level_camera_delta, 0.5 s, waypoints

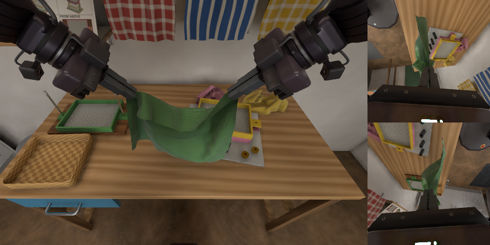R 110 211 285, -57 79 21, 1 26 -97, 2. L -118 212 287, 57 79 21, 0 -26 97, 2. Base. Head 0 47. Camera 597, 0 73 68, 100 0 0

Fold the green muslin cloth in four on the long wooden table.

R499500499500500500498 L499500499500500500498 B488624500
